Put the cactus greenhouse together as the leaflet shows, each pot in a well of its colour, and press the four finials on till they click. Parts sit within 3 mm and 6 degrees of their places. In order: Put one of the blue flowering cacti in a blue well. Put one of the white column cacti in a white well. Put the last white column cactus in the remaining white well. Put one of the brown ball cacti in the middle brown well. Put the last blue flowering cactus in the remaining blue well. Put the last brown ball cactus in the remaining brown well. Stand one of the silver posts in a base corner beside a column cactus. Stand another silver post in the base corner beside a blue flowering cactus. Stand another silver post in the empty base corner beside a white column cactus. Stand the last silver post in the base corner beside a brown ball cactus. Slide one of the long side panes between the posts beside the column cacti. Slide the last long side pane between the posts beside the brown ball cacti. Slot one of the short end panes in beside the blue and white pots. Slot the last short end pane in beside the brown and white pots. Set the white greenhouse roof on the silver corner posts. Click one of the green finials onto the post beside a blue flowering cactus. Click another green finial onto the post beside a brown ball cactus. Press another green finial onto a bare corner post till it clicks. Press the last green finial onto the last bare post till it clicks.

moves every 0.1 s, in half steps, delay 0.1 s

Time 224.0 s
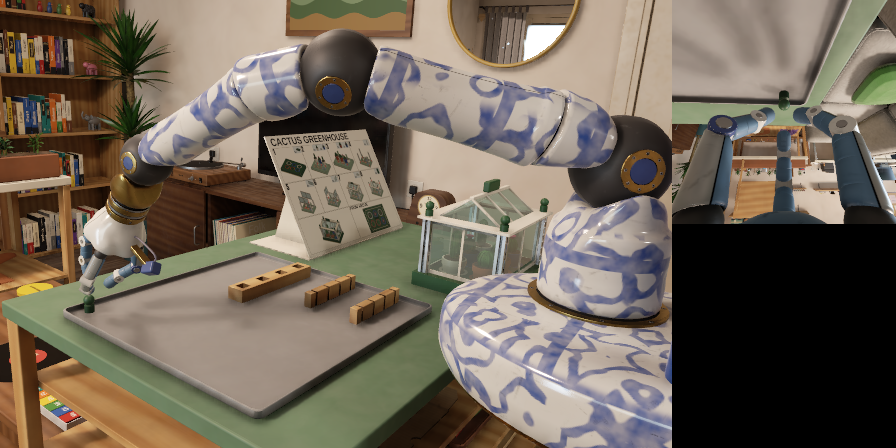C514 R407585473456585529417474451025t500479647i518511646m482510646e500497421

hold
R489522507498498499500
R481544512
R480548514
R484534512
R490518506
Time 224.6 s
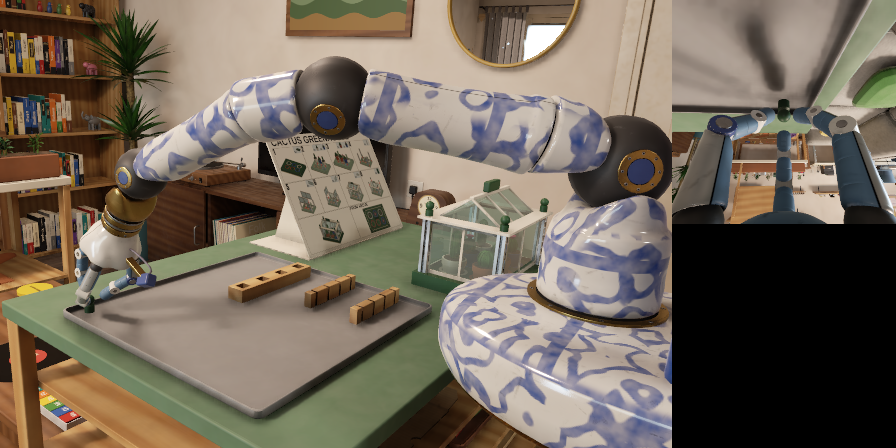C514 R403592475456585528417474450025t500479647i518511646m482510646e499509426

hold
hold
hold
hold
R499500502t500503500i498499500m502499500
Rt500505500i496498500m504498500
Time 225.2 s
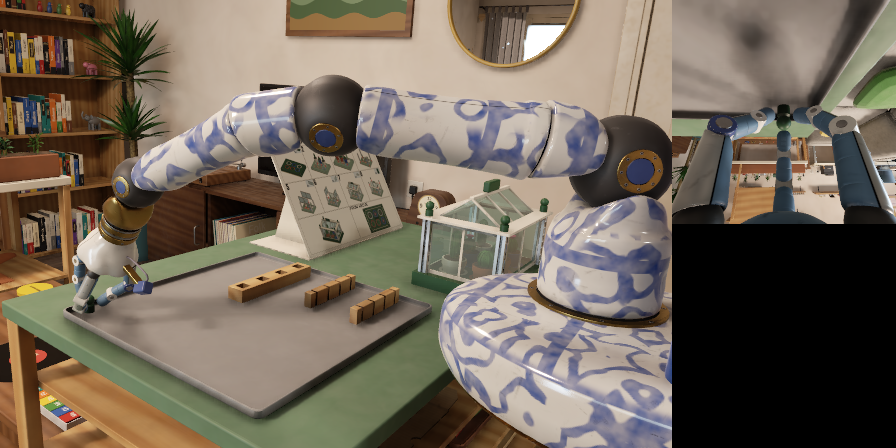C514 R402594475456585528417474450025t500479647i518511646m482510646e499510427

Rt500505500
Rt500505500i496498500m504498500
Rt500505500i496497500m504498500
R500500500i496497500m504498500
Rt500505497i493496496m506496496
